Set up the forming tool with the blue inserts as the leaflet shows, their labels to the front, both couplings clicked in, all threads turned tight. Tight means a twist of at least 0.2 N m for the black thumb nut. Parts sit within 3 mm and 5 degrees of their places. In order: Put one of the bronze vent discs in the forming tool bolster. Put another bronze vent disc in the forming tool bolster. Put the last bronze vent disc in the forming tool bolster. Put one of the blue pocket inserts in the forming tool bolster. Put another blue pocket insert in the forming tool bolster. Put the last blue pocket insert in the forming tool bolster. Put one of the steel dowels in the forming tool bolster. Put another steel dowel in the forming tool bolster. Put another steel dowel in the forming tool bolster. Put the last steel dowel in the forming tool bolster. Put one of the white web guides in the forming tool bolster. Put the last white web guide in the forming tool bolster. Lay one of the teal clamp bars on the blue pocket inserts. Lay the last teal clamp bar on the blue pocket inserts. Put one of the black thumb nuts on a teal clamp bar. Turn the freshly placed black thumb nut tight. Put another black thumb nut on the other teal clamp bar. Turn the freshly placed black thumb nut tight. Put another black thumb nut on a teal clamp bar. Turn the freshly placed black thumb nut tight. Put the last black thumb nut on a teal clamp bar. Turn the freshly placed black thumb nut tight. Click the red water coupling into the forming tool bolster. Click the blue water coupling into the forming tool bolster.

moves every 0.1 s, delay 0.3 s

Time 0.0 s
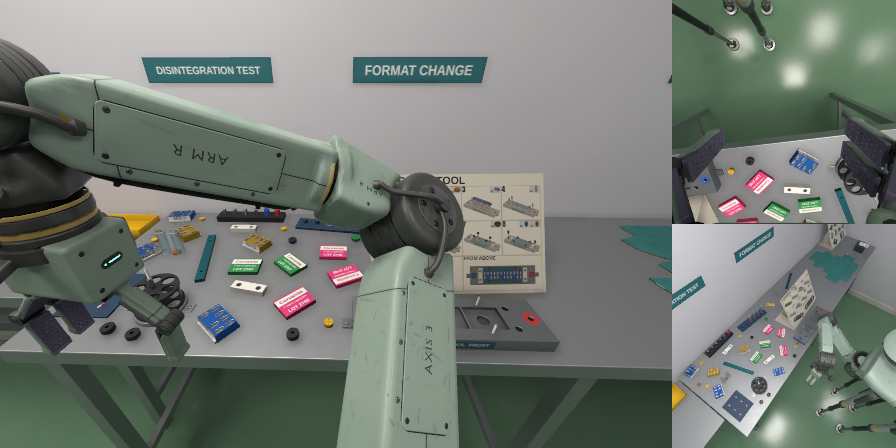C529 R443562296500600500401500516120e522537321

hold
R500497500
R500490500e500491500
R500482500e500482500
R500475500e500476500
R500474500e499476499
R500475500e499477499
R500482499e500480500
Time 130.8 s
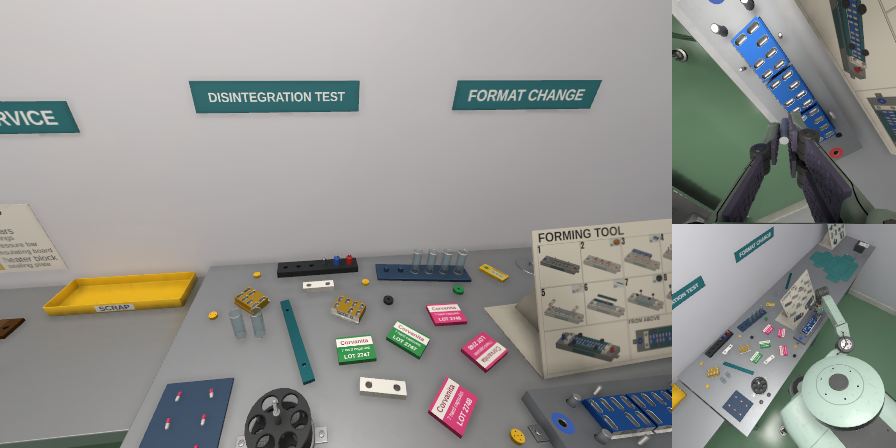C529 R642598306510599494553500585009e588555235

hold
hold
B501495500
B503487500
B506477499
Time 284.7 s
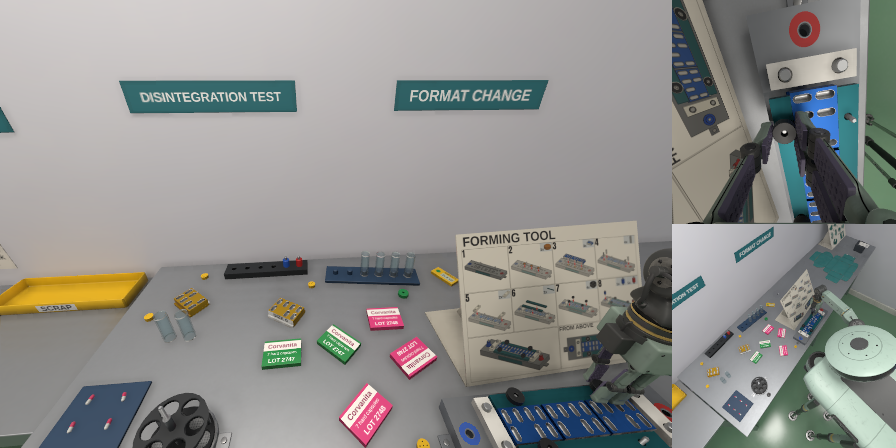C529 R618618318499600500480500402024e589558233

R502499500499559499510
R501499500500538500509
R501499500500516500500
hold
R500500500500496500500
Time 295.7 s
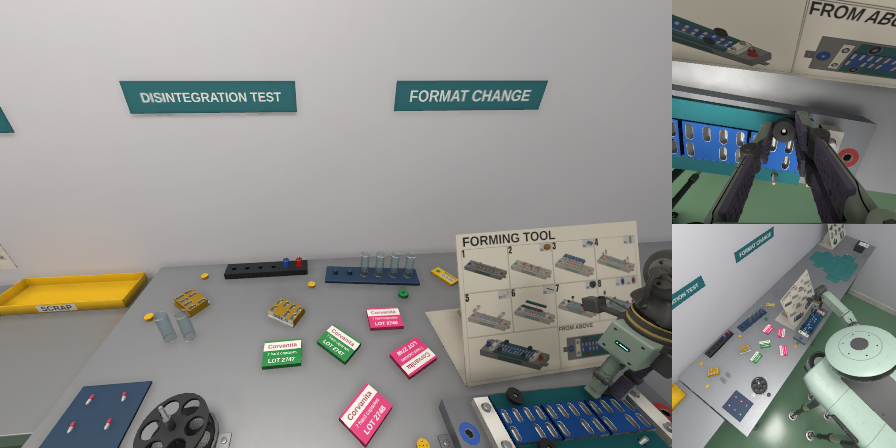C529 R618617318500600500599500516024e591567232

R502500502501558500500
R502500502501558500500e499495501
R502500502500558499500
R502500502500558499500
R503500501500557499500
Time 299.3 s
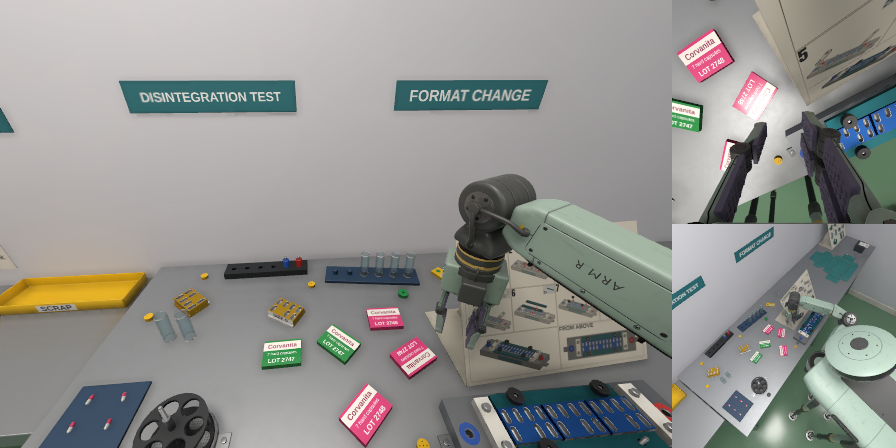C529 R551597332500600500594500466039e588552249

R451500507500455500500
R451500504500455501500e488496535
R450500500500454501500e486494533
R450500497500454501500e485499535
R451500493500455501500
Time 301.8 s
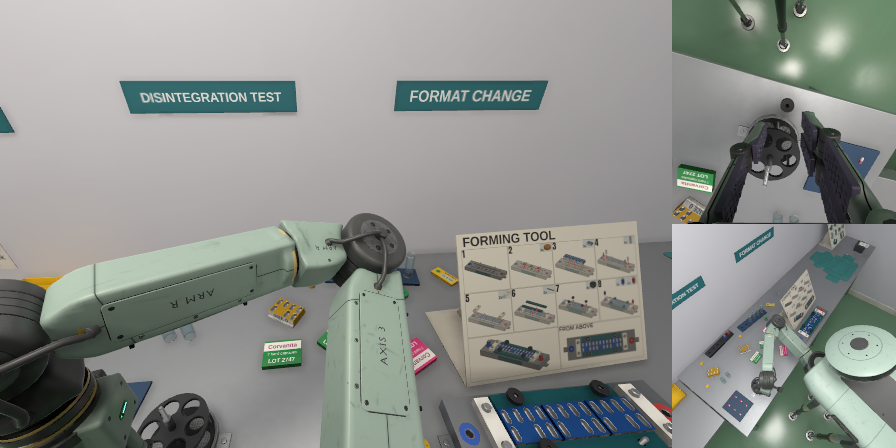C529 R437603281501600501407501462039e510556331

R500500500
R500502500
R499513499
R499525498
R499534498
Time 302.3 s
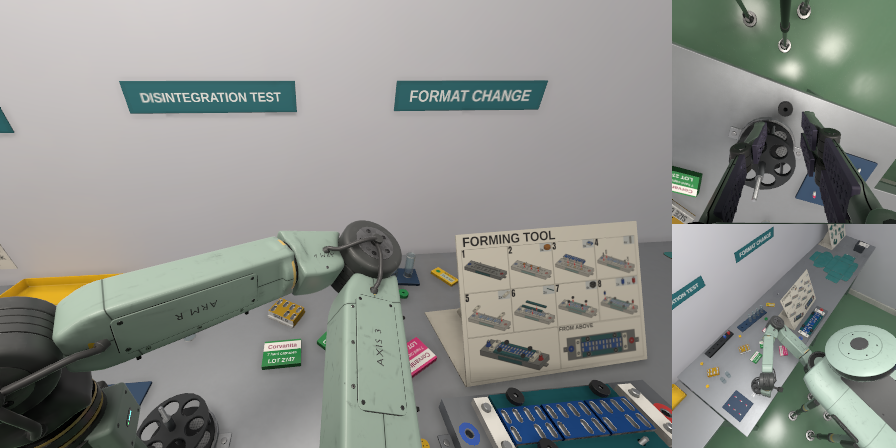C529 R436606281500600500409500458039e510560332

R499537499
R500532500
R500525500
R500516500
R500511500
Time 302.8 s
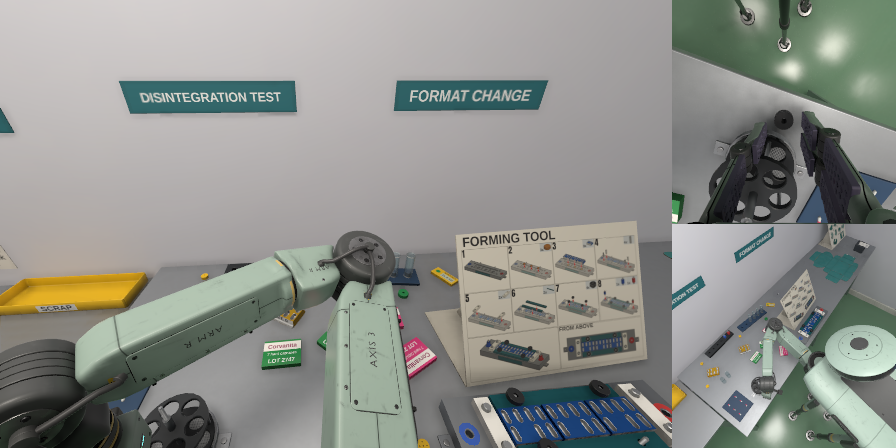C529 R436621280500600500409500458039e509566333

R500505500
R500502500
R500501500
R500501500500500500482
R500500500
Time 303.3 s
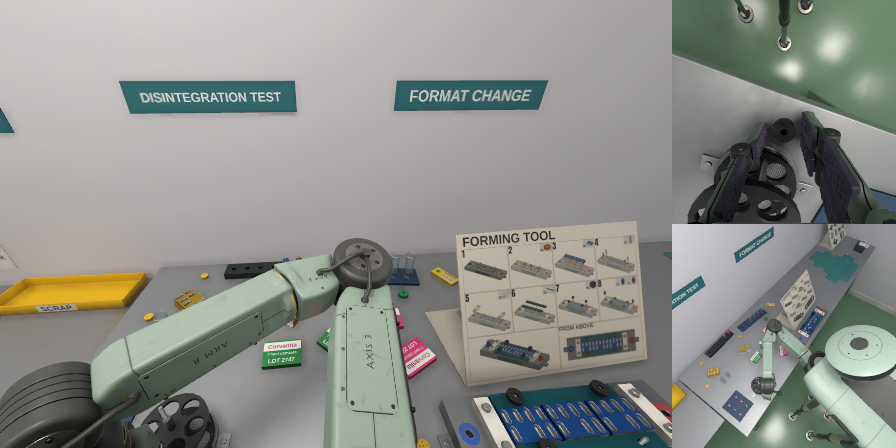C529 R436627280500600500409500458039e509569334

hold
hold
hold
hold
hold
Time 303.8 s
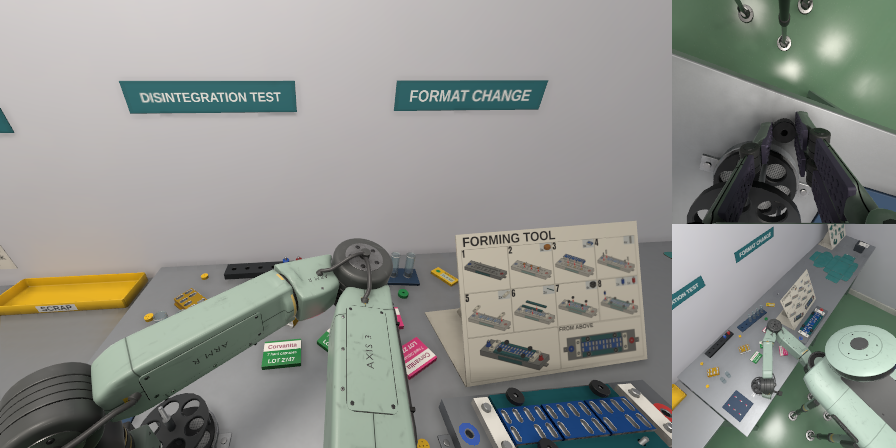C529 R436627280500600500409500458025e509570334

hold
R500486500
R500469500
R500452500
R501443501
R505439505500501499500
R511446512500502499500
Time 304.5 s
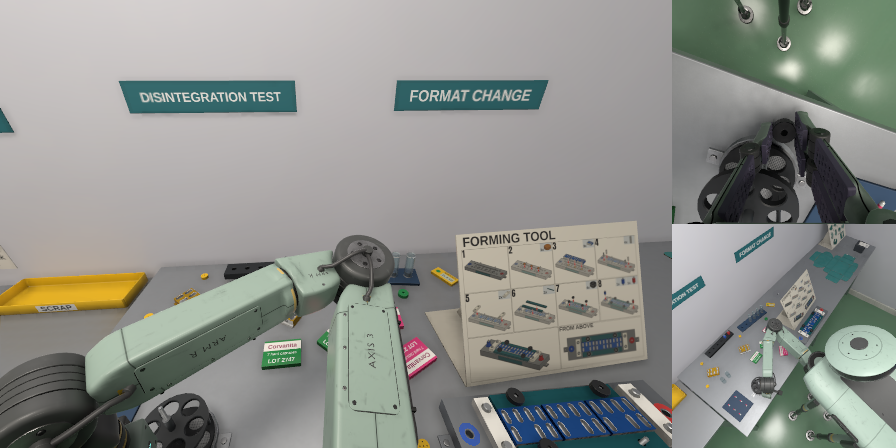C529 R436622280500600500409499458024e509567333

R524467527500504499500e542485490
R537486543500506500500e565493484
R546498551500508500500e577496476
R547500551500509500500e570501473
R545500550501509499500e562496468
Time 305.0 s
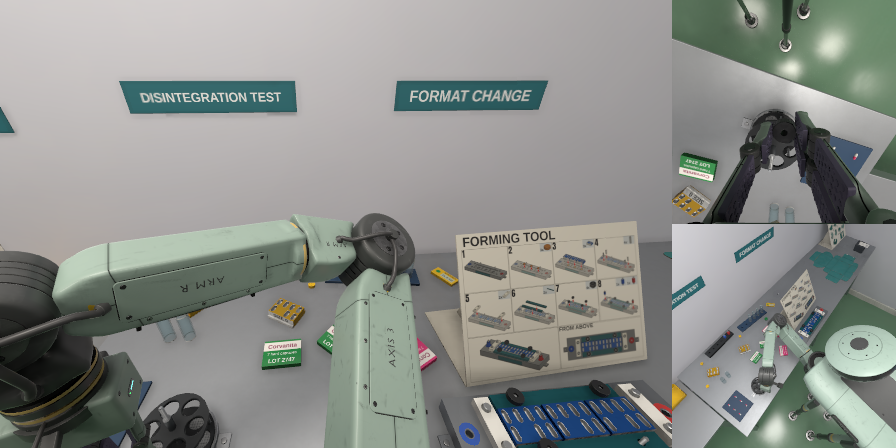C529 R439597284500600500409500459024e516556330

R545500551501509499500e553499468
R547501553501510499500e548494464
R545500551501511499500e539499469
R546500551501511499500e531504474
R546500549501511499500e526497473
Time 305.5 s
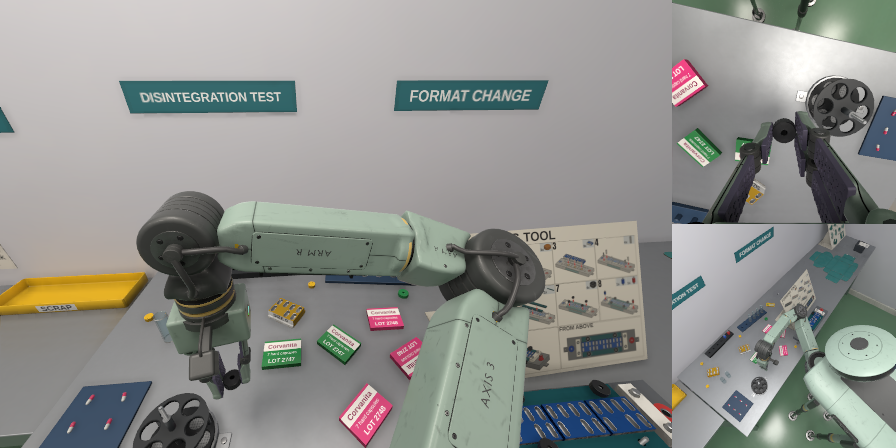C529 R463595311499600499403499475024e551555316

R550500548501512500500e524493471
R552500542501512500500e521499475
R557500535501512500500e522508476
R562501527500512499500e522505472
R566500516500513499500e522492461
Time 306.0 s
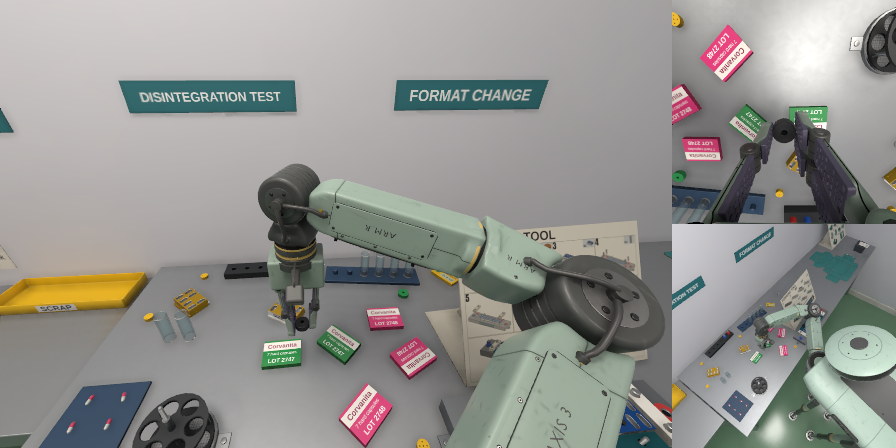C529 R487595337500600500400500494024e567554301

R568500505500513499500e523491455
R566499493501512499500e524499452
R564501483500512499500e523508452
R562500476500512499500e520506448
R561500471500512500500e514494440
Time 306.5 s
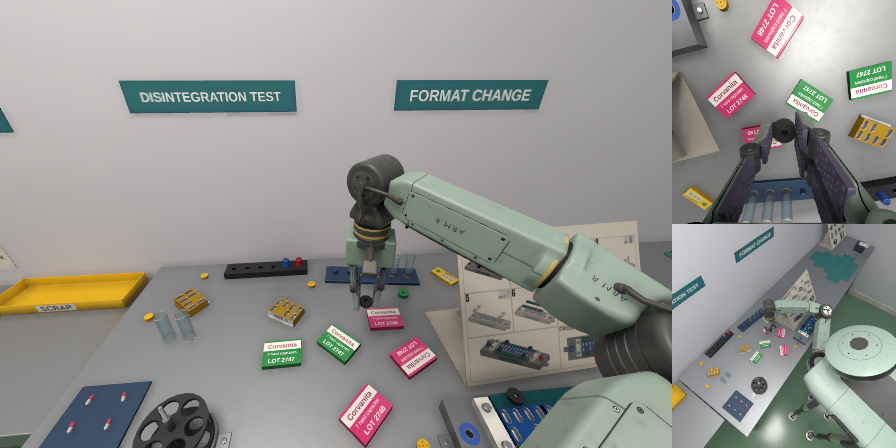C529 R519595348500600500401500516024e579554284

R560499469500512500500e508489440
R561500468499512500500
R560500468499512500500
R560500468500512499500e501504453
R558500469500511499500e495492454
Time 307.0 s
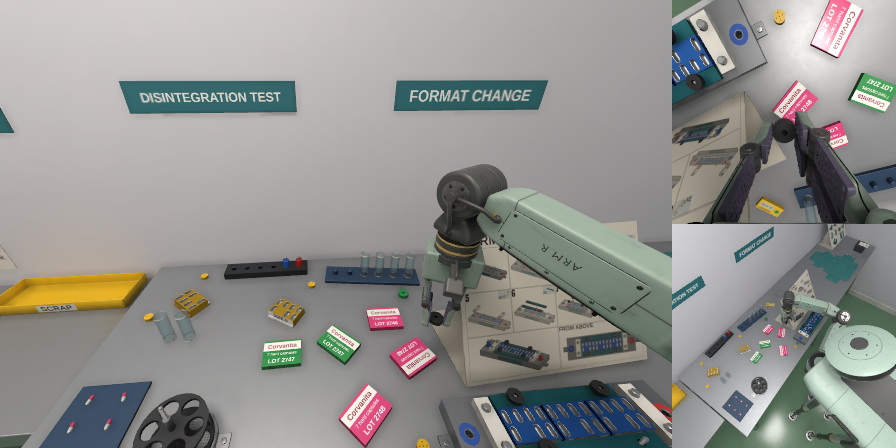C529 R550595336500600501407499536024e588554256

R558500469499510499500e493491459
R560500469499510499500e494499465
R560500468500510499500e496506471
R559500468500509500500e496506475
R558502469500509500500
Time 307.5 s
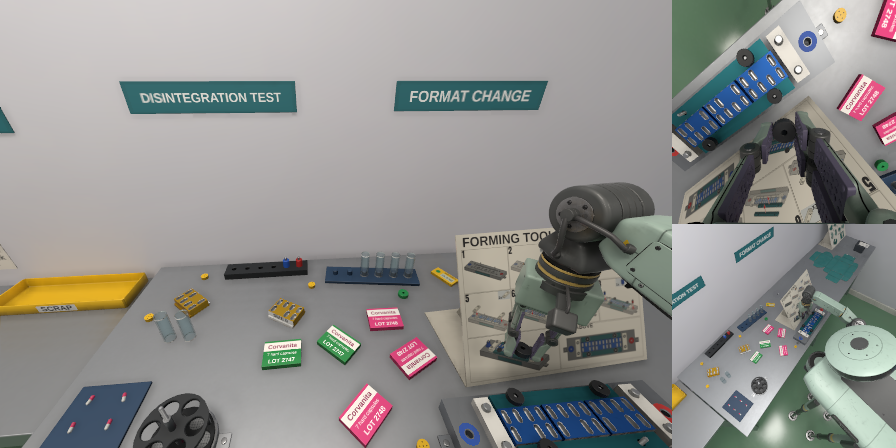C529 R581596320499600500416499554024e588554232

R555510471500508499500
R548518475500507499500
R533525483499505499500
R517525492499503499500
R505517498
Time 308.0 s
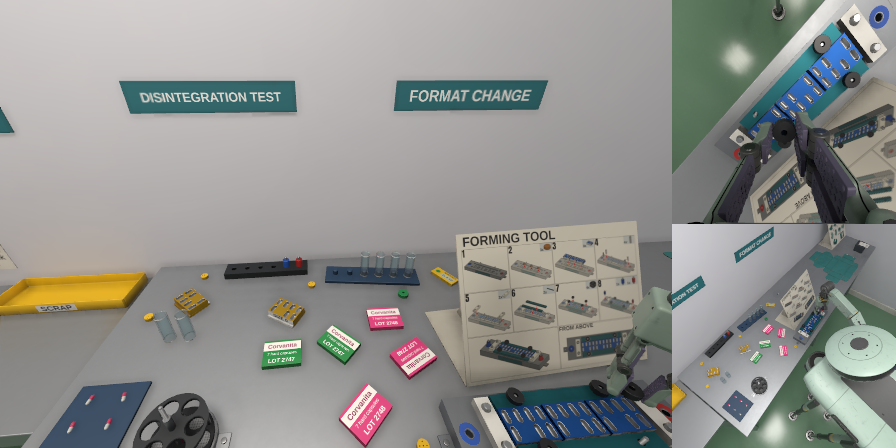C529 R611597304499600500426499567024e586558220

R501507500
hold
hold
hold
hold
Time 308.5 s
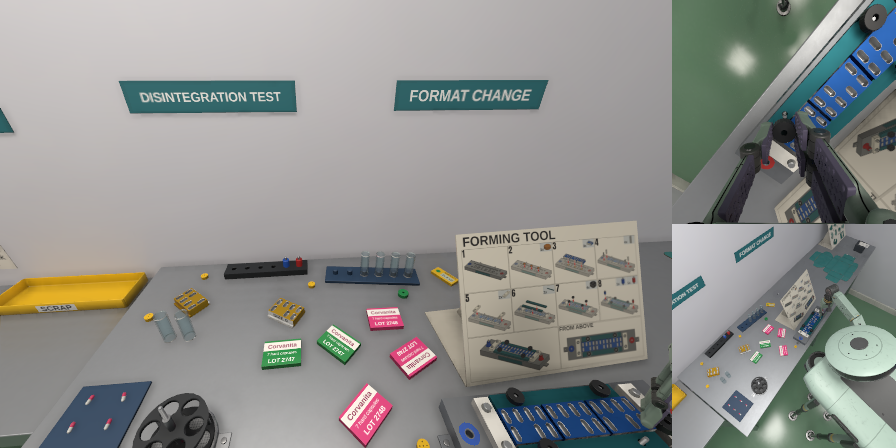C529 R620606299500600500429500570024e587563217

R499510501
R499520501
R500521500
R501513500
R500509500
R500508500
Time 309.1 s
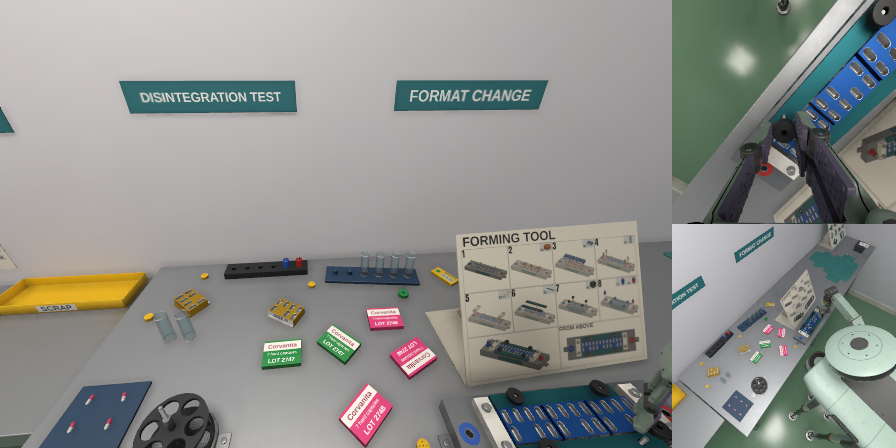C529 R620610299500600499429500570024e587565217

R500509500
R500509500
hold
R500502500
hold
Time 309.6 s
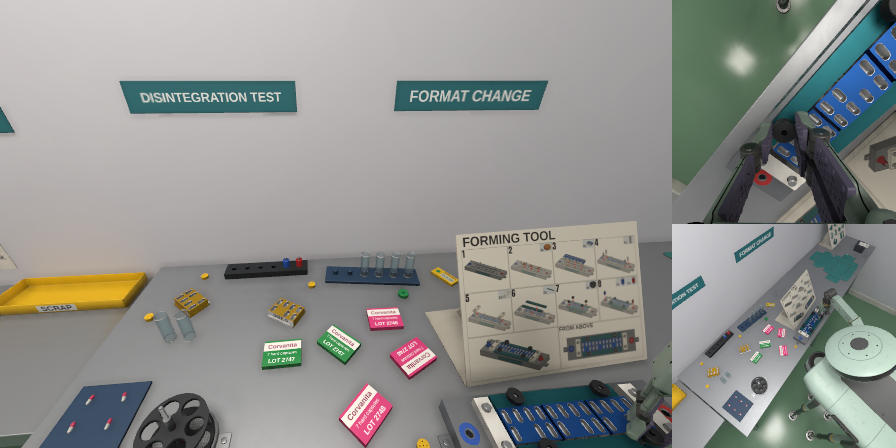C529 R620616299500600500429500570024e588567216

hold
R500500500501523500500
R500500500501547500500
R500500500500559500500
R500500500500560500500
R500500500500559500500
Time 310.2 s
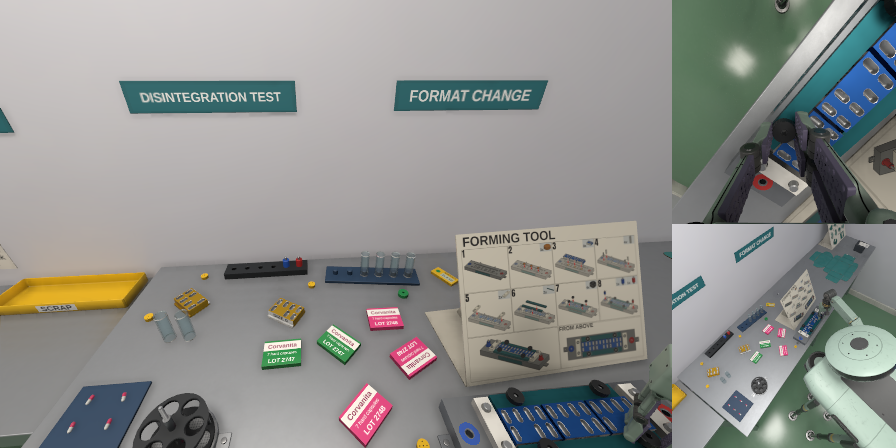C529 R620617299500600500436500577024e587568216

R500500500500561500500
R500500501500560500500
R500500501500559500500
R500500501500559500500
R500500501500560500500
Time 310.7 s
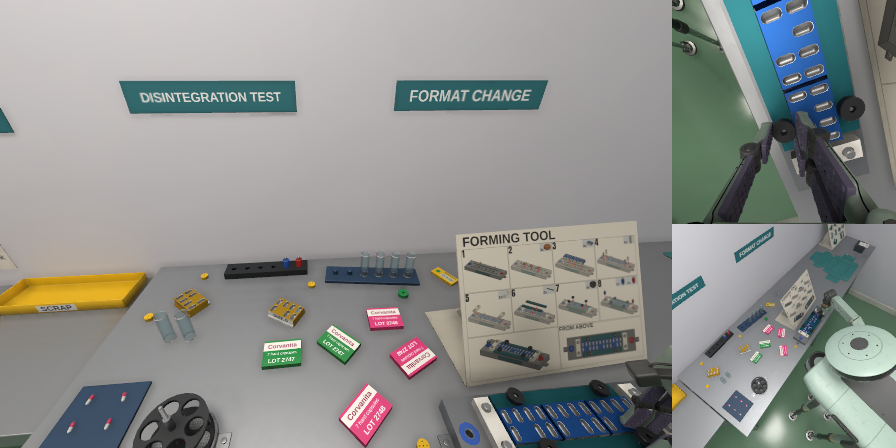C529 R620617299500600500536500593024e586563216

R500500501500559500500
R500500501500560500500
R500500501500559500500
R500500501500560500500
R501500501500560500500e500498501
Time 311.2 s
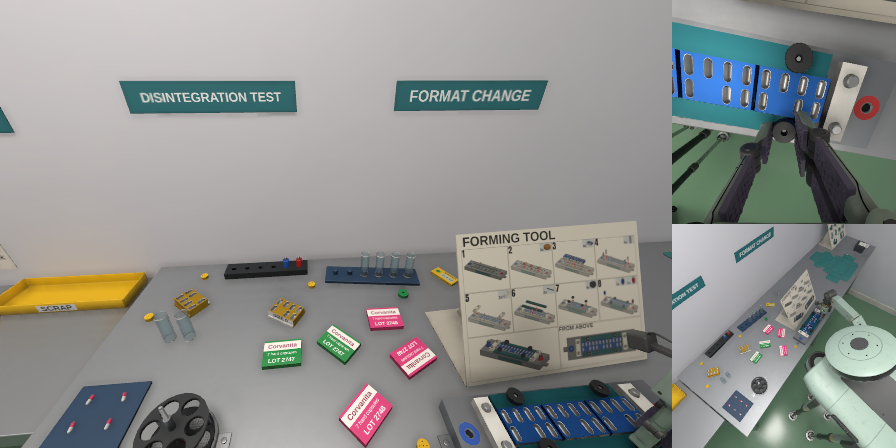C529 R620617299500600500599500516024e585558216

R501500501500559500500
R501500501500560500500e501501501
R501500501500560499500e501502501
R501500501500560499500
R501500501500561500500e499496502
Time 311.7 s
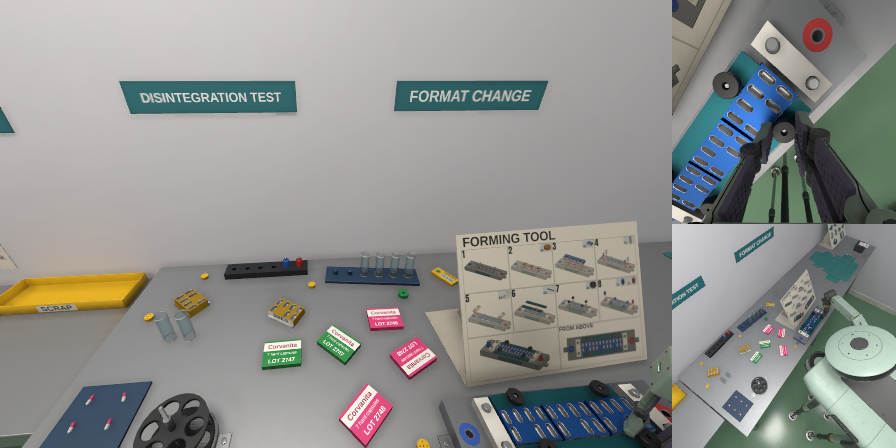C529 R619617299500600500571500430024e584554216

R501500501500560500500e501502501
R501500501500559500500
R501500501500560500500e501503500
R501500501500560500500e501503500
R501500500500559500500
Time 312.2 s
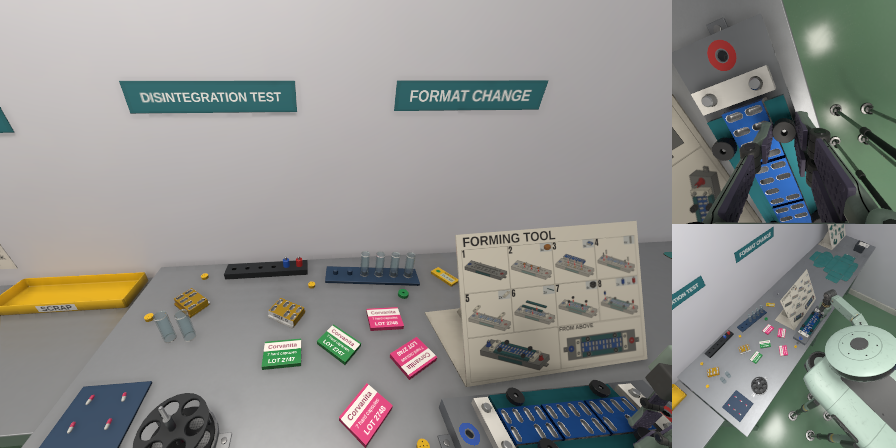C529 R620617299500600500474500403024e584553216

R501500500500555500510
R501500500500538500508
hold
hold
R500500500500496500500
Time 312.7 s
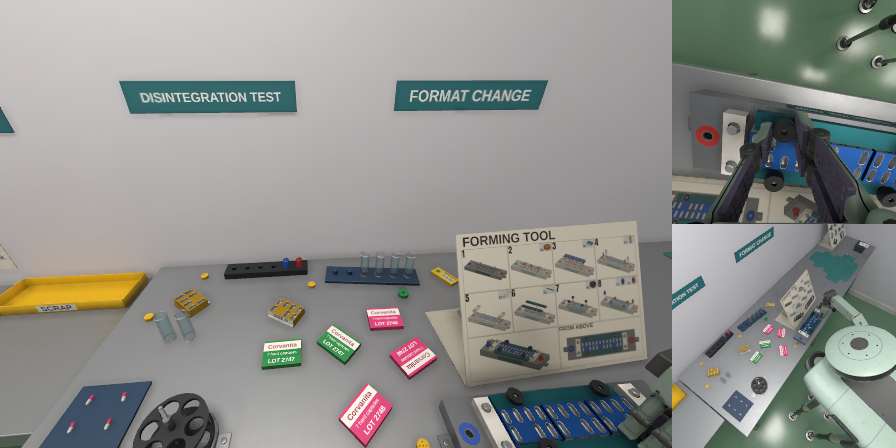C529 R620617299500600500401500483024e583551217

R500500500500475500500
R500500500499452500500e505515498
R500501500500440500500
R500501500500438500500
R500501500500436500500
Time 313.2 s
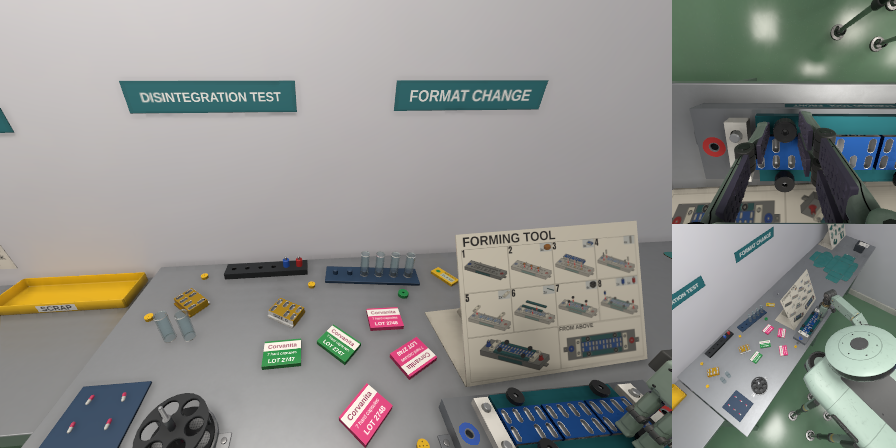C529 R620617299500600500401500483032e583551217

R500500500500437500500
R499500500500437500500
R500500500500436500500
R500501500500435500500
R500501500500436500500
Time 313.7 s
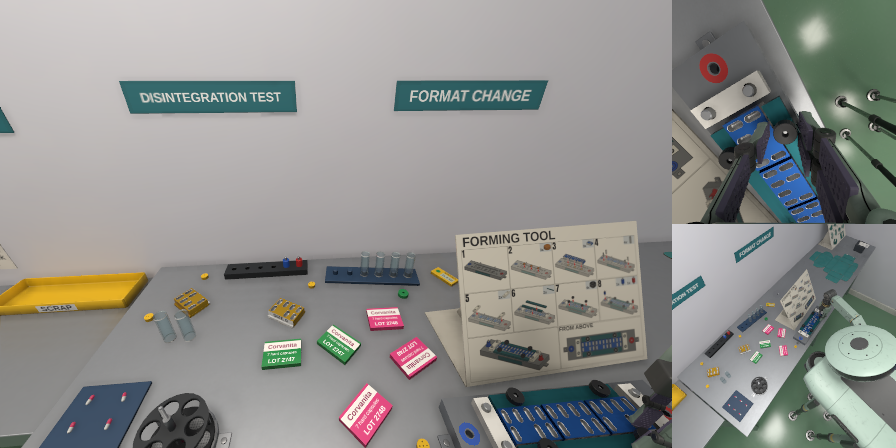C529 R620617299500600500459500409032e585559216

R500501499500437500500
R500500500500436500500
R500500500500437500500
R500500500500437500500
R500500500500436500500
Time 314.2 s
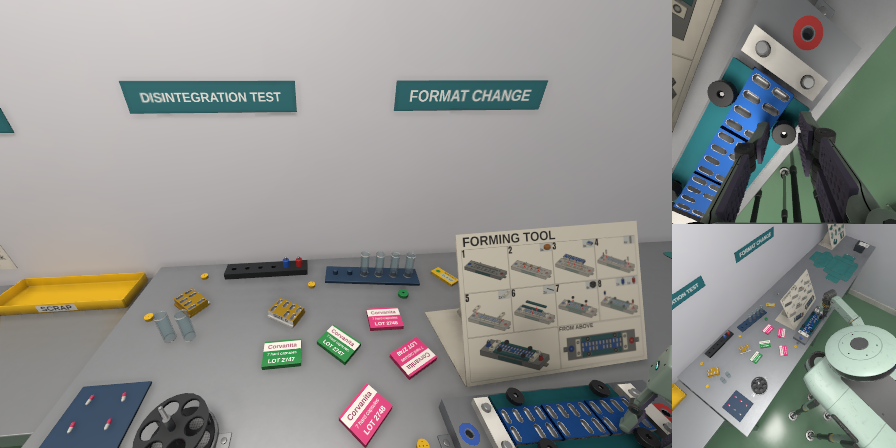C529 R620617299500600500572500431032e587565216

R500500500500436500500
R500500500500436500500
R500500500500436500500
R500500500500436500500
R500500500500436500500e500497501
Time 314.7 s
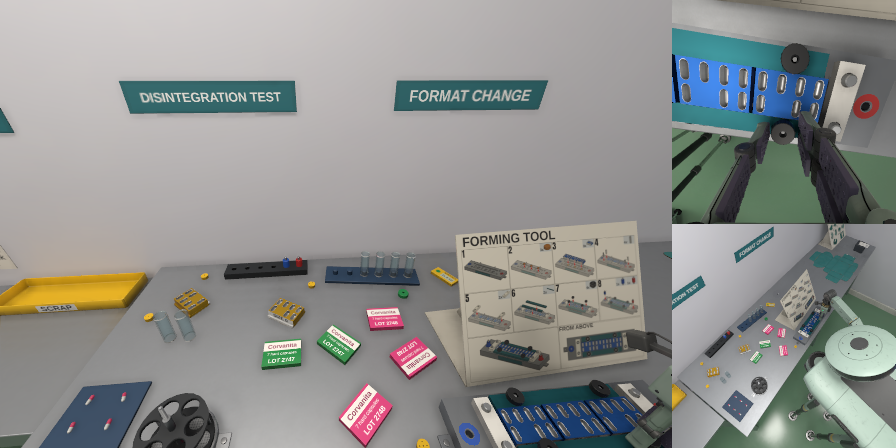C529 R620617299500600500594500534032e588569216

R500500500500436500500
R500500500500437500500
R500501500500436500500
R500500500500441500488
R500500500500462500500
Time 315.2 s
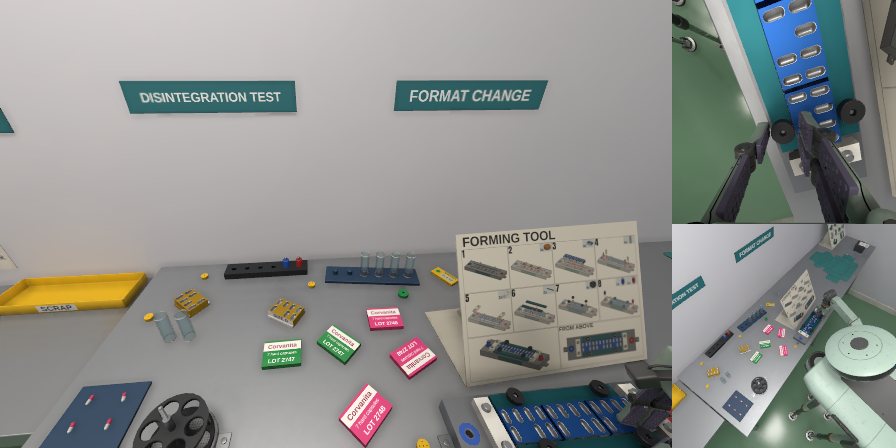C529 R620617299500600500511500599032e588570216

R500500500500485500500
hold
hold
hold
R500500500500525500500
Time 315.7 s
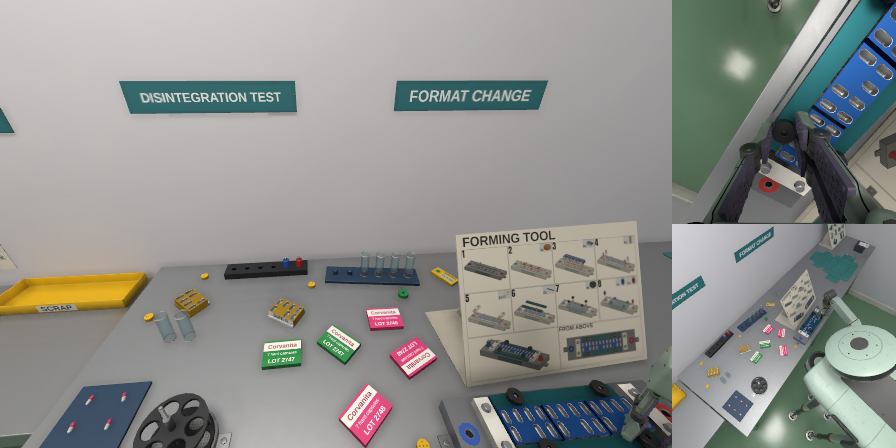C529 R620617299500600500437500578025e588573216

R500500500500549500500
R500500500500562500500
R500500501500562500500
R500500501500563500500
R500500501500564500500
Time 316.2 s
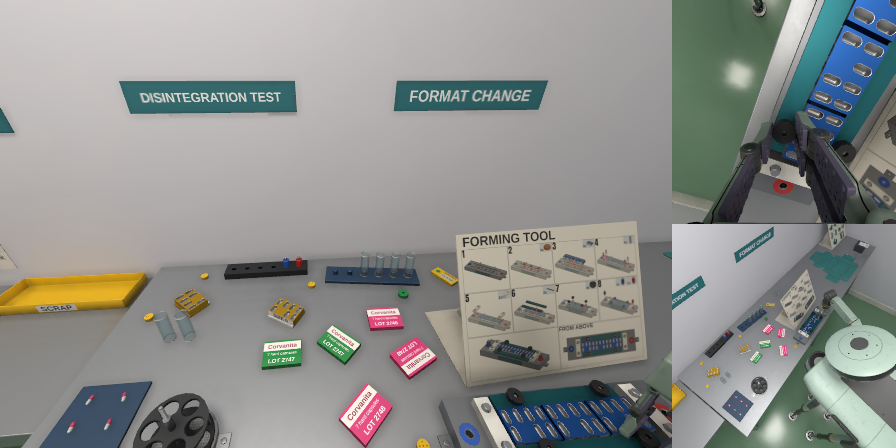C529 R620617299500600500465500594024e588572216

R500500501500564500500
R500500501500563500500
R500500501500564500500
R500500501500563500500
R501500502500564500500
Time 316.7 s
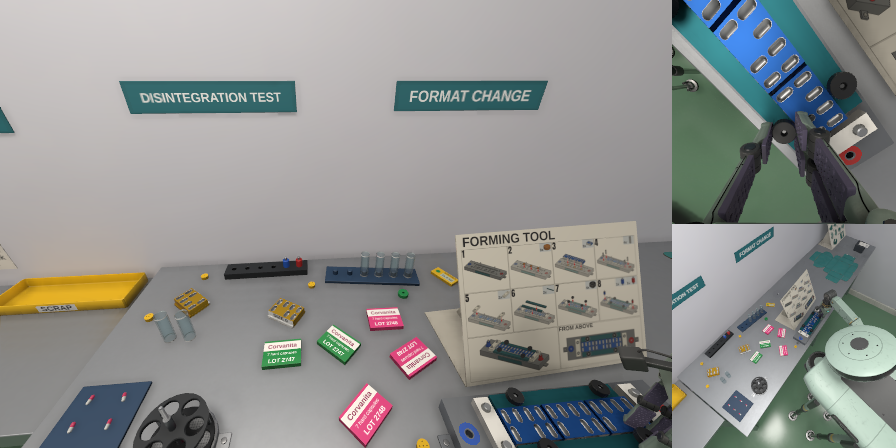C529 R620618299500600500567500574024e587568216

R501500502500563500500
R501500502500564500500
R501500501500564500500
R501500501501563499500
R501500501500563499500
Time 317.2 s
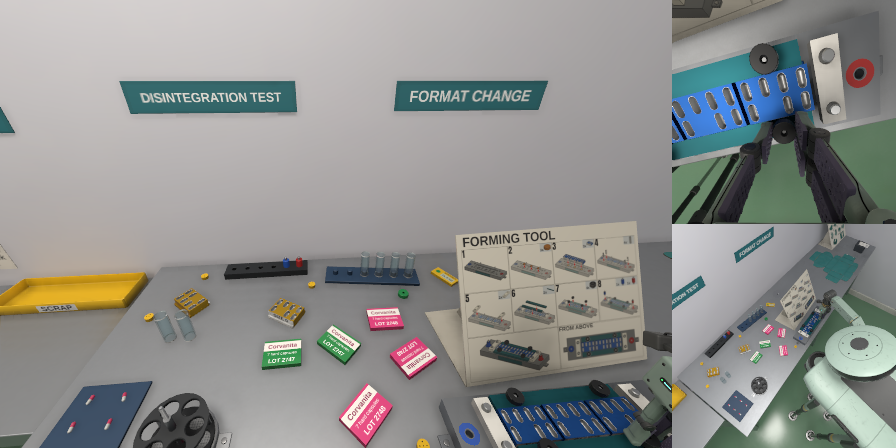C529 R620618299500600499596500473024e586562216

R501500501500563499500
R502500501500563500500
R502500501500563500500e499495502
R501499500500563499500
R501499500500563499500e500500500
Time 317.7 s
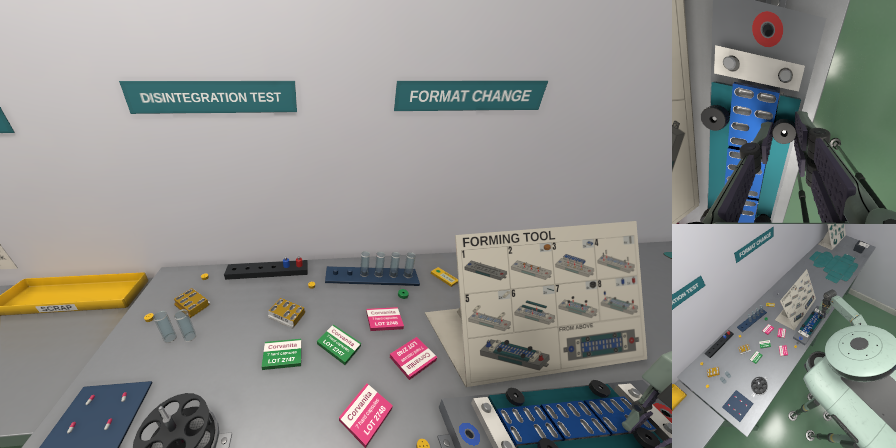C529 R619618299500600500529500404024e584556216

R501499500500562500500e501504499
R501499500500564500500
R501499500500560500510
R501499500499538500509
R500500500500516500500
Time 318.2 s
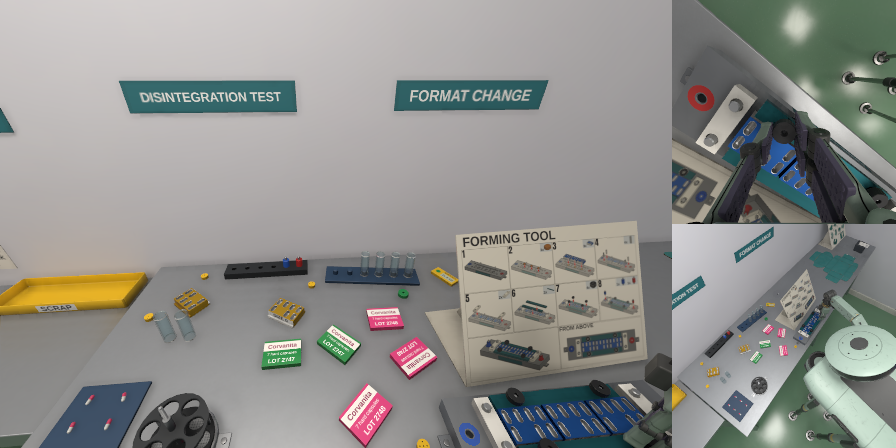C529 R620618299500600500421500439024e584554216

hold
R500500500500496500500
R500500500500475500500
R500500500500452500500e505515498
R500500500500439500500
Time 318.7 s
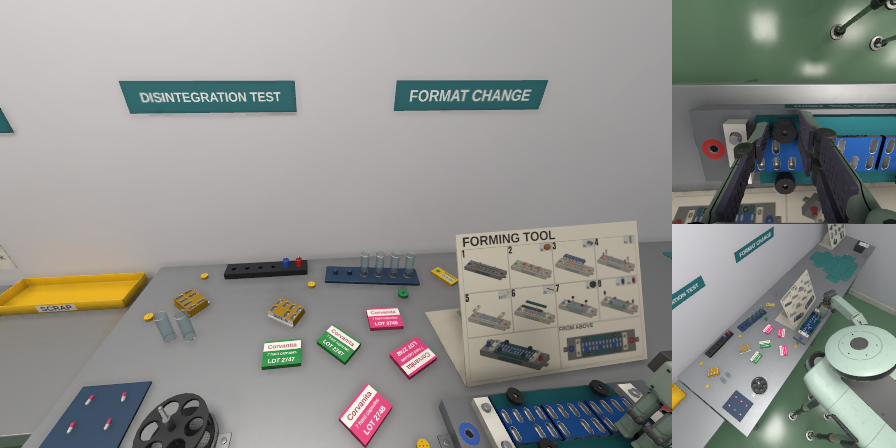C529 R620617299500600500400500492033e583551217

R500500500500438500500
R500501500500437500500
R500500500500438500500
R500500500500436500500
R500500500500437500500
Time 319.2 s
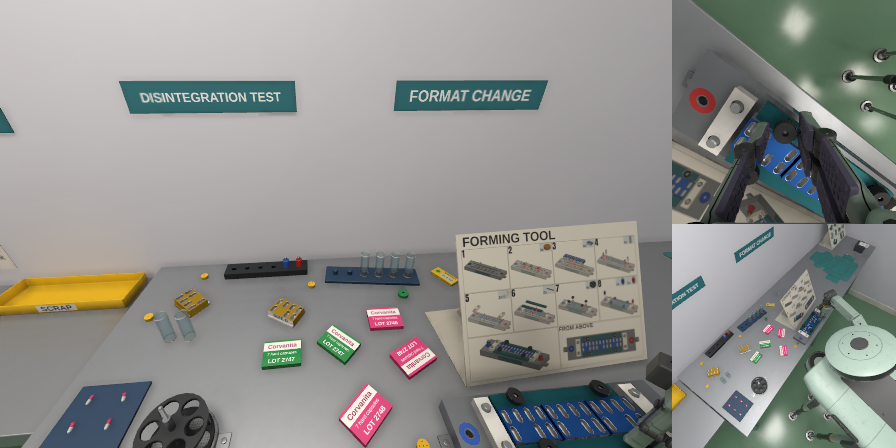C529 R620617299500600500434500425033e585557216

R500501500500438500500
R500500500500437500500
R500500500500436500500
R500500500500436500500
R500500500500437500500
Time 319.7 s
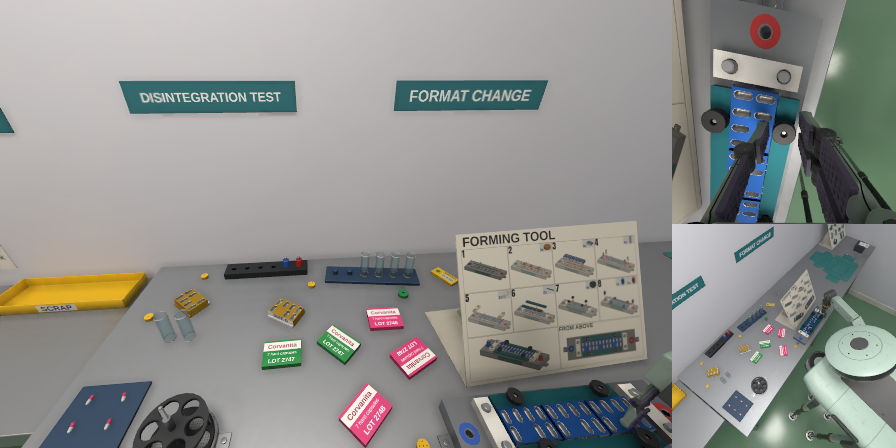C529 R620617299500600500537500407033e586563216

R500500500500437500500
R500500500500437500500
R500500500500436500500
R500500500500437500500
R500500500500438500500
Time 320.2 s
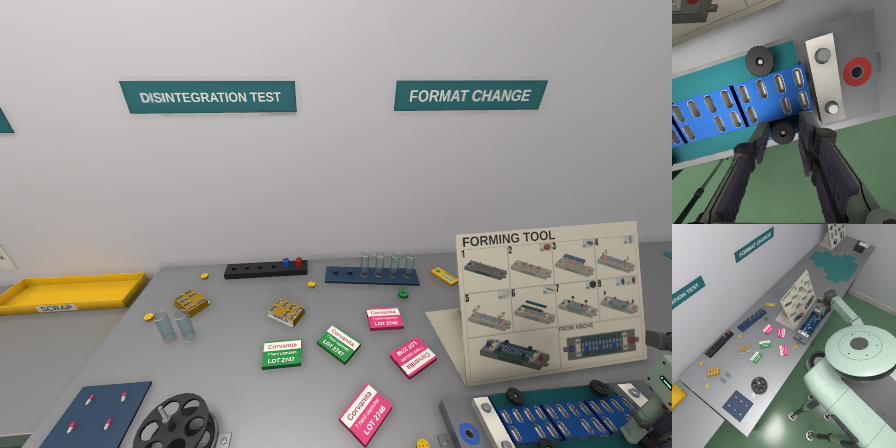C529 R620617299500600500600500492033e587567216

R500500500500438500500
R500500500500436500500e500501500
R500500500500437500500e499493500
R500500500500437500500
R500500500500437500500
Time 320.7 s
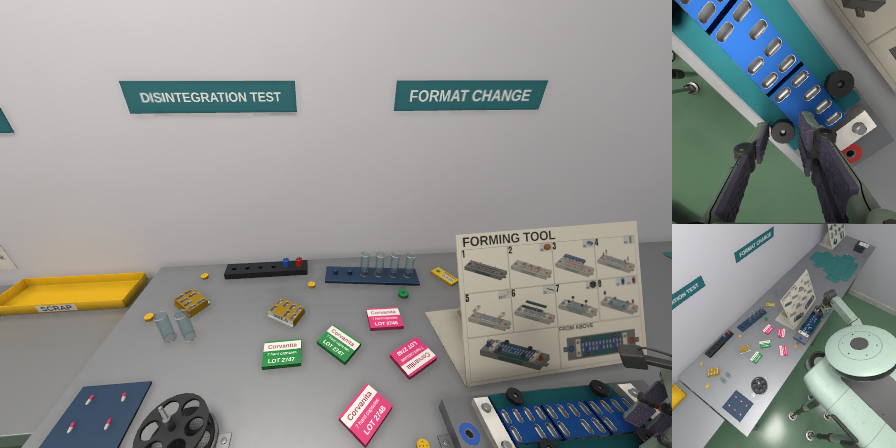C529 R620617299500600500552500585033e588571216

R500501500500441500488
R500500500500461500500
hold
hold
hold
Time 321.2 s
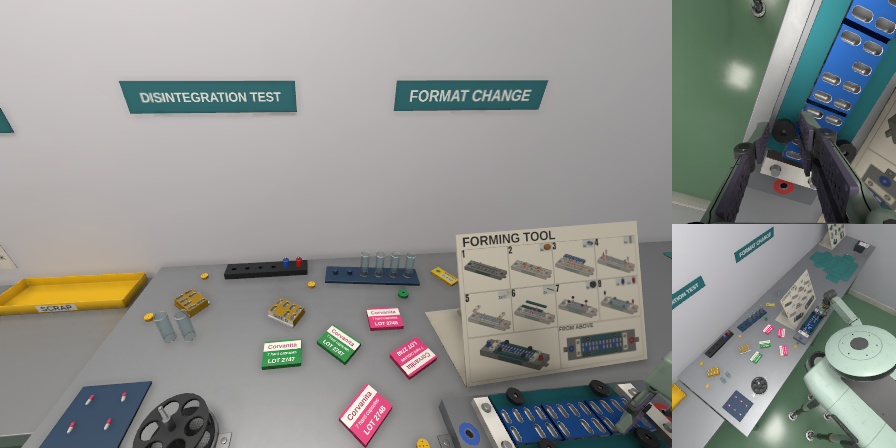C529 R620617299500600500456500590033e588571216

R500500500500500500500
R500500500500500500496
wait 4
R500500500500525500500
R500500500500549500500
R500500501500561500500
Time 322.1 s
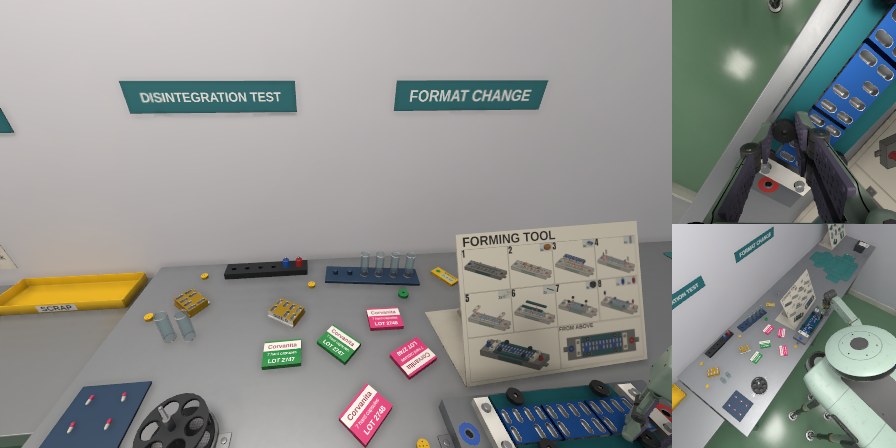C529 R620617299500600500437500577024e588572216

R500500501500562500500
R500500501500564500500
R500500501500564500500
R500500501500564500500
R500500501500563500500
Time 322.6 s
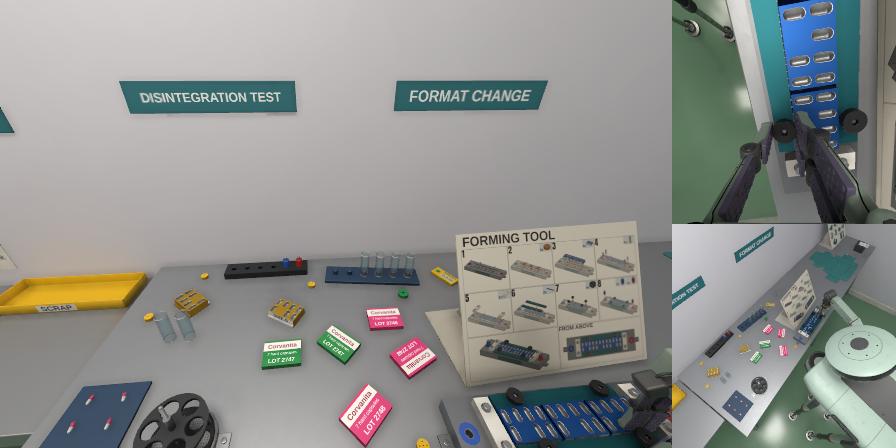C529 R620617299500600500507500600024e588569216

R500500502500563500500
R500500502500563500500
R501500502500563500500
R501500502500564500500
R501500502500563499500
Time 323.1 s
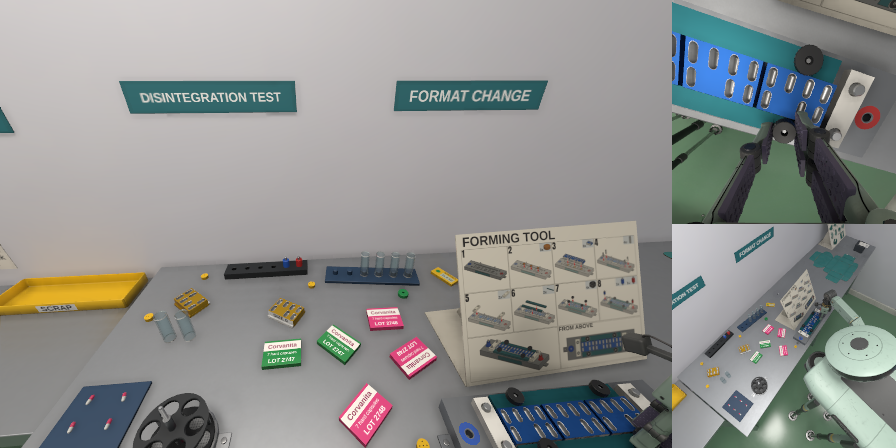C529 R620617299500600500593500538024e587564215

R501500502500562499500
R501500501500563499500
R502500501500564499500
R502500501500562499500
R502500501500563499500e497492500
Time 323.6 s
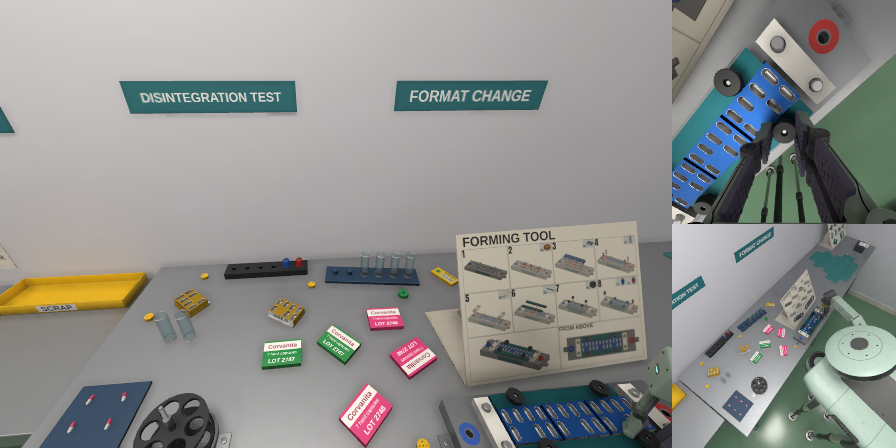C529 R619618299499600499567500426024e585558216

R502500501500564499500e500502499
R501499500500563499500
R501499500500563499500e499498499
R501499500500563500500e501502500
R501499500500563500500
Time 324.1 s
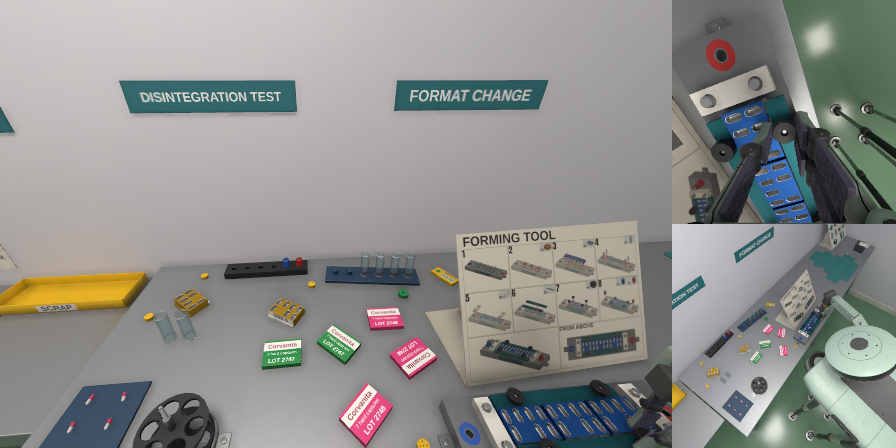C529 R619617299500600500463500407024e584554216

R501499500500559500510
R501499500500538500509
R500500500500516500500
hold
R500500500500496500500
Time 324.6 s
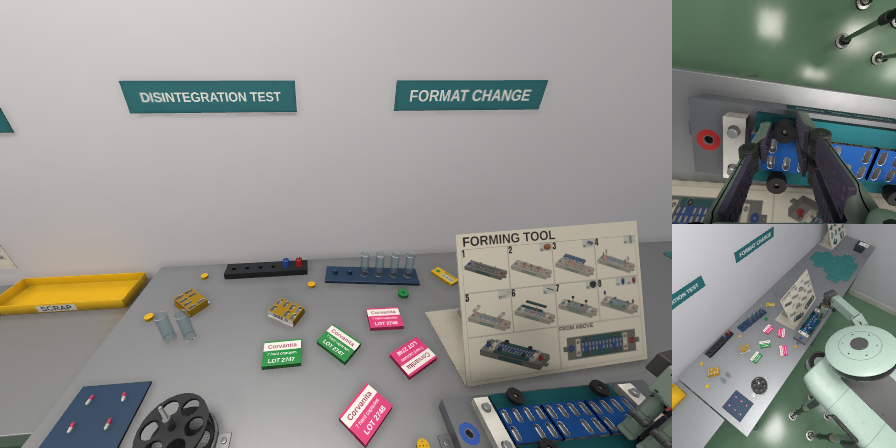C529 R620617299500600500402500478026e583551217

R500500500500475500500
R500500500500453500500
R500500500500440500500e506519497
R500500500500439500500
R500501500500437500500
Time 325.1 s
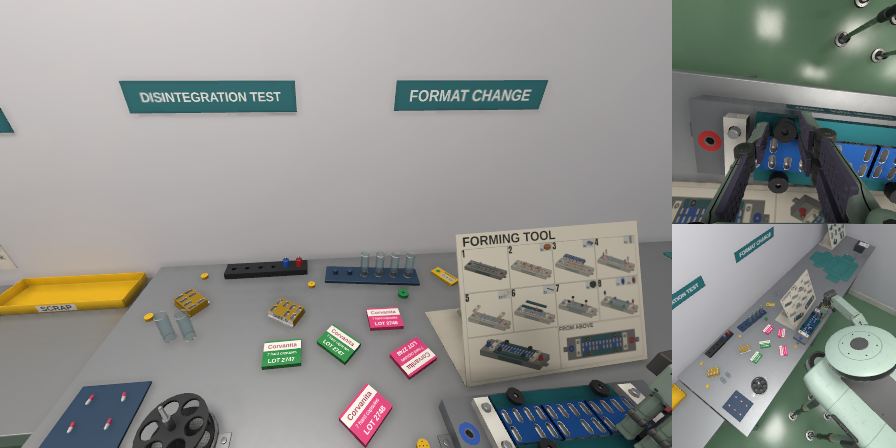C529 R620617299500600500404500471033e583551217

R500500500500437500500
R500500500500439500500
R500500500500439499500
R500501500500439499500
R500500500500439500500
